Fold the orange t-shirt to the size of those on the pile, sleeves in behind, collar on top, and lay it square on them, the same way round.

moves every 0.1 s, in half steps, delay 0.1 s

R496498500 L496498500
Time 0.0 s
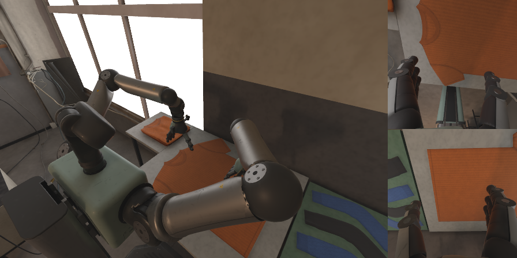C536 R547664370501600500419500559126t500425645i523574647m500574647r477574647e529572297 L475664440500600500581500441126t500576645i523426647m500426647r477426647e402575449

L494498504500498500500
L490498512502496498500e492494498
L484496522502492498500e484486496
L478494530502488498500e478486498
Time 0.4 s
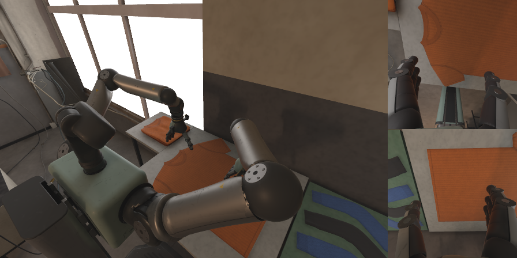C536 R547664370500600500419500559126t500425645i523574647m500574647r477574647e529572298 L474664442500600500582500443126t500576645i523426647m500426647r477426647e400574448

L474494538504484498500
L472492544504482496500
L468492554504480496500
L462490562504478496500
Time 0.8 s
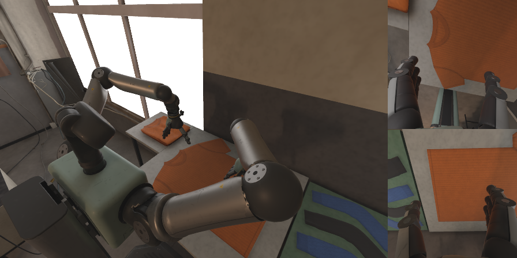C536 R547664370500600500419500559126t500425645i523574647m500574647r477574647e529572298 L468662452502600503589500455126t500576645i523426647m500426647r477426647e393573450

L460490566506474496500
L458490568506472496500
R498498498 L456490570506472496500
L456488570508474496500
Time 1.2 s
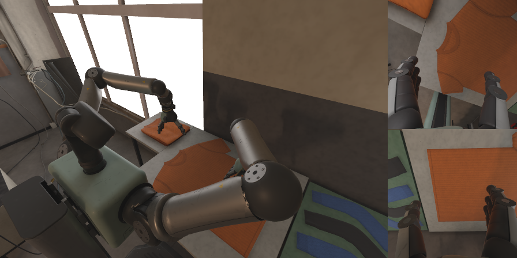C536 R547664370500600500419500559126t500425645i523574647m500574647r477574647e529572297 L459661467504600508597498474126t500576645i523426647m500426647r477426647e383574454

L458488570508472494500
L458490570506472494500e468504506
L458490570506474496500
L458488570508474496500
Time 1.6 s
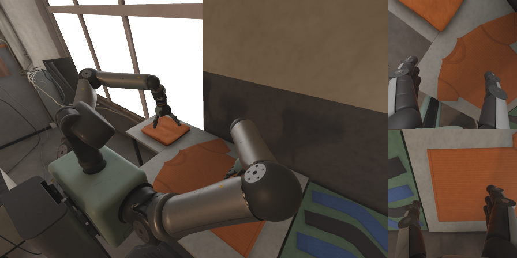C536 R547664370500600500419500559126t500425645i523574647m500574647r477574647e529572297 L450659483505599513600496494126t500576645i523426647m500426647r477426647e375575455

L458490570506472496500
L458490570506472496500
L457490572508472496500
L458490568508472496500
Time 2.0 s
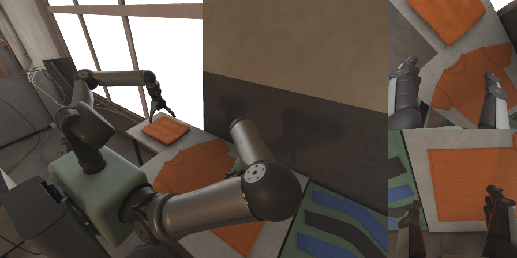C536 R547664370501600500419500559126t500425645i523574647m500574647r477574647e529572297 L442657499505598519599492514126t500576645i523426647m500426647r477426647e370577457

L458488570506472496500
L458488570506474496500e494504504
L458490570508472496500e496506504
L458490570508472494500e500508506
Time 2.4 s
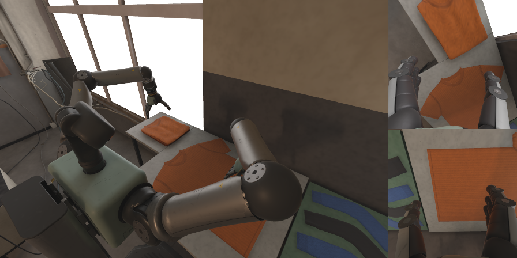C536 R547664370501600500419500559126t500425645i523574647m500574647r477574647e529572297 L432654515503597525593488535126t500576645i523426647m500426647r477426647e367579458

L460490568506474494500
L460488568506472496500
L458490570508472496500
L460490568508474496500
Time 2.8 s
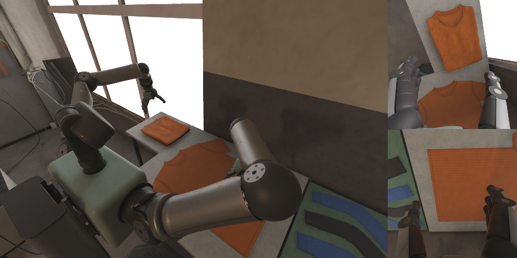C536 R547664370501600500419500559126t500425645i523574647m500574647r477574647e529572297 L423653530501596529584483552126t500576645i523426647m500426647r477426647e368581459

L460490568506472496500
L462490564506474496500
L464490562506476496500
L470492552506478496500
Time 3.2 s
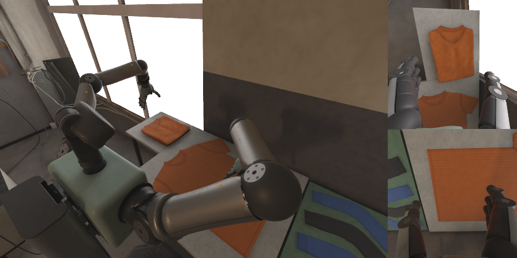C536 R547664370501600500419500559126t500425645i523574647m500574647r477574647e529572297 L415651545498594533571478567126t500576645i523426647m500426647r477426647e372584461

L474492544506482498500
L476492536506486498500
L482494528504488498500
L486496522502490498500
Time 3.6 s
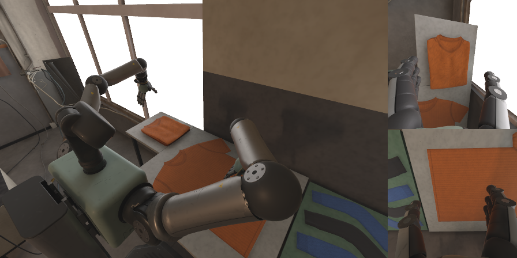C536 R546664370501600500419500559126t500425645i523574647m500574647r477574647e529572297 L410649554496593535562475574126t500576645i523426647m500426647r477426647e378587463

L492498512
L496496504502498500500
hold
L498498496
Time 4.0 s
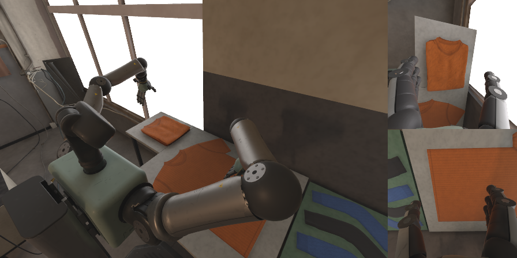C536 R547664370501600500419500559126t500425645i523574647m500574647r477574647e529572297 L409649556495593536560474576126t500576645i523426647m500426647r477426647e380588463

hold
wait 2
L496498496
L496498494
hold
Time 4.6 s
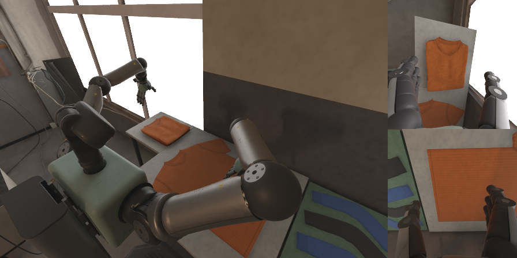C536 R547664370501600500419500559126t500425645i523574647m500574647r477574647e529572297 L409649556495593536560474576126t500576645i523426647m500426647r477426647e379588463

hold
hold
R500498496500498500500t500501500 L502500490t500499500i500501500m500501500r500501500
R502498494500494500500i500499500m500499500r500499500 L504500480498500500500t500498500i500502500m500502500r500502500
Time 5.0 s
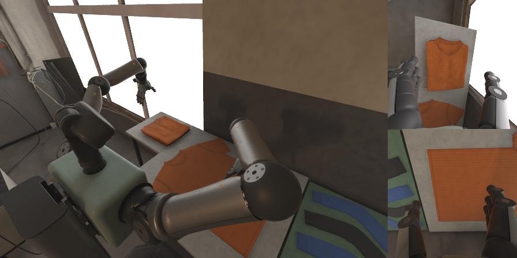C536 R547664370501600500419500559126t500425645i523574647m500574647r477574647e529572297 L409649555495593536560474576126t500576645i523426647m500426647r477426647e378588463

R502498492500492500500t500504502i500498501m500498501r500498501 L504500470t500496502i500502501m500502501r500502501
R504500490500490500500t500501500i500499500m500499500r500499500 L504502462498500500500t500499500i500501500m500501500r500501500
R504500488500488500500t500503501i500499500m500499500r500499500 L506502456t500497501i500502500m500502500r500502500
R506500486500486500500t500511503i500495502m500495502r500495502 L510504450496502498500t500490503i500505502m500505502r500505502
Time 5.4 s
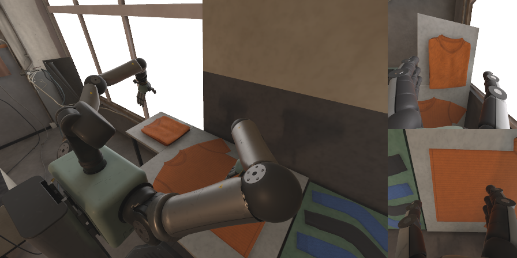C536 R548664368500600500415500553126t500427646i523572647m500572647r477572647e529572296 L410650549495594535560475576126t500573646i523428647m500428647r477428647e372585462

R508502486500484500500t500500499i500498499m500498499r500498499 L514508444t500499499i500501499m500501499r500501499
R508504486502482500500t500501500i500499500m500499500r500499500 L514510440496500500500t500498500i500501500m500501500r500501500
R508506484502480500500t500511502i500494501m500494501r500494501 L516512432494500500500t500488503i500507502m500507502r500507502
R510508480500478498500t500499498i500500499m500500499r500500499 L517514426494500500500t500501498i500501499m500501499r500501499
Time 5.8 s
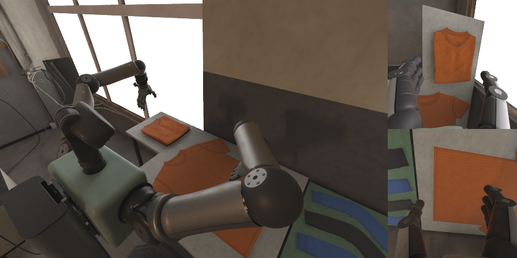C536 R549665365500600500409500542121t500431647i523569647m500569647r477569647e529573293 L414652537496594532561477576120t500569646i523431647m500431647r477431647e365584461

R510510482500476498500t500500498i500497499m500497499r500497499 L517516426494502498500t500500498i500502499m500502499r500502499e480494494
R510512482500476500500t500498498i500499499m500499499r500499499 L517520428494502498500t500503497i500500498m500500498r500500498e486486490
R508514482500476500500t500501498i500497499m500497499r500497499 L516522430492500500500t500499498i500503499m500503499r500503499e492490492
R508516484500476500500t500503499i500496500m500496500r500496500 L516524430492500500500t500497500i500504500m500504500r500504500e492498498
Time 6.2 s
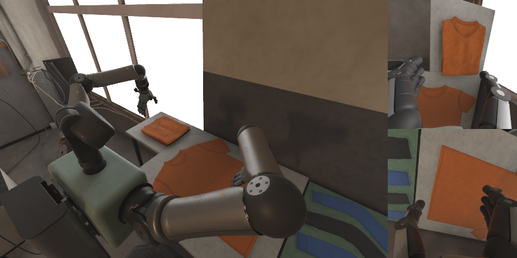C536 R552668362500600500403500525115t500433646i523566647m500566647r477566647e530575291 L418656521497596529561479576114t500567645i523435647m500435647r477435647e360582459

R508518484500476500500t500503500i500496500m500496500r500496500 L516526432494502498500t500496500i500505500m500505500r500505500
R508518484500476500500t500503500i500495500m500495500r500495500 L516526434494502498500i500505500m500505500r500505500
R508518486500476500500t500503500i500495500m500495500r500495500 L516528436494502500500t500497500i500505500m500505500r500505500
R508520486500476498500i500495500m500495500r500495500 L514530436492500500500i500505500m500505500r500505500e504498500
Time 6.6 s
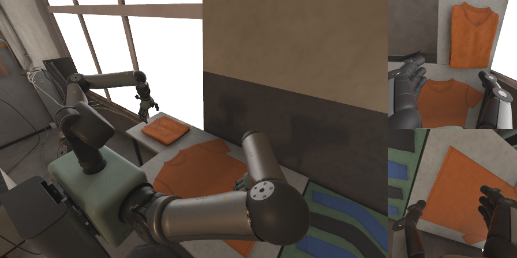C536 R554672358500600500400500507106t500437645i523560647m500560647r477560647e530576290 L422662507497597525562482577104t500563645i523440647m500440647r477440647e358583459

R508522486500476498500t500503500i500495500m500495500r500495500 L516532438492500498500t500497500i500504500m500504500r500504500e506496498
R506524486500476500500t500503500i500495500m500495500r500495500 L516532440494502498500t500496500i500505500m500505500r500505500
R506524488500478500500t500503500i500496500m500496500r500496500 L514534442494502500500i500504500m500504500r500504500
R506524490500478500500t500505500i500496500m500496500r500496500 L514536444494502498500t500495499i500505500m500505500r500505500
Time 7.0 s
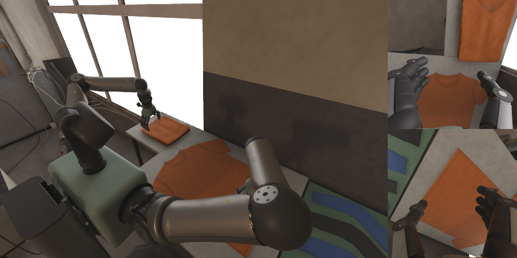C536 R556677356500600500401500489097t500440645i523554647m500554647r477554647e532578289 L426669493498598520562485577096t500559645i523446647m500446647r477446647e359583459

R506526490502476500500i500496500m500496500r500496500 L514538446494500498500i500504500m500504500r500504500
R506528488502476500500t500505500i500495500m500495500r500495500 L512538448494500498500t500495500i500505500m500505500r500505500
R504528490500476500500i500496500m500496500r500496500 L514536448494502500500i500504500m500504500r500504500
R504528490500476500500t500505500i500495500m500495500r500495500 L512538450494502500500t500496500i500505500m500505500r500505500
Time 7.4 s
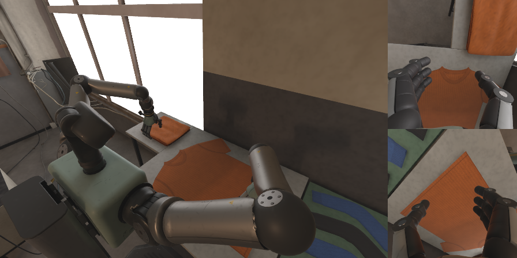C536 R558684353500600500404500471087t500445645i523550647m500550647r477550647e534581288 L430678482499599517562488577086t500555645i523451646m500451646r477451646e361586461

R504530492500476498500 L512540452492502498500t500496500
R504532492500476498500t500505500i500495500m500495500r500495500 L512540454t500494500i500505500m500505500r500505500
R502532492500476500500 L512542454494500498500
R504530492500476500500t500505500i500495500m500495500r500495500 L512542454494502498500t500494500i500505500m500505500r500505500e526512508
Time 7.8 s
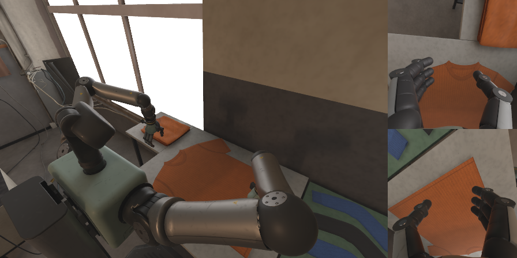C536 R559691352500600500411500454078t500449645i523545647m500545647r477545647e536583289 L433687471499599513563491577077t500550645i523456646m500456646r477456646e365589464

R504532494500476500500 L512542458494502500500t500496500
R504534494502478500500t500505500i500495500m500495500r500495500 L512542460494502500500t500495500i500505500m500505500r500505500
R502534494502478500500 L512544460494500498500
R502534496500476500500t500505500i500495500m500495500r500495500 L512544462494500498500t500496500i500505500m500505500r500505500
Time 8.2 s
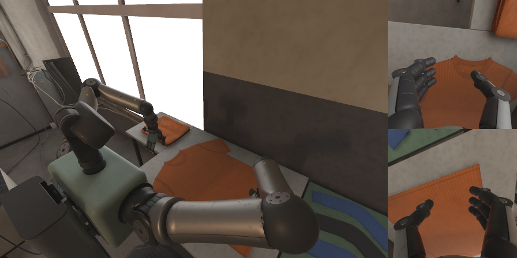C536 R560698351499600500421500439069t500453645i523540647m500540647r477540647e538586290 L436696462500600508564494577067t500545645i523461646m500461646r477461646e371593466

R502538496500480498500i500496500m500496500r500496500 L510548464494500498500t500495500
R500542496500486498500t500505500i500495500m500495500r500495500 L508550468494500500500t500495500i500505500m500505500r500505500
R500544498500490500500t500504500 L508550472494500500500t500495500
R500544498502492500500t500505500i500496500m500496500r500496500 L508548476t500495500i500504500m500504500r500504500
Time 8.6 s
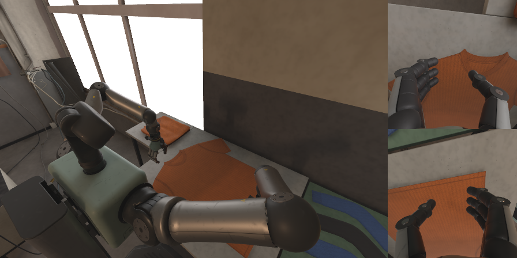C536 R561708350500600499430500429060t500458645i523535647m500535647r477535647e541590294 L439707455500600504564497577057t500541645i523465647m500465647r477465647e378599469

R500542498502492500500t500505500 L504544480496500500500t500495500e526524506
R500538498500492498500t500505500i500497500m500497500r500497500 L504540480t500495500i500503500m500503500r500503500e526520504
R498532500500494498500t500505500 L504534486498500498500t500495500
R498528500500496500500t500505500i500498500m500498500r500498500 L502530488t500493498i500504499m500504499r500504499
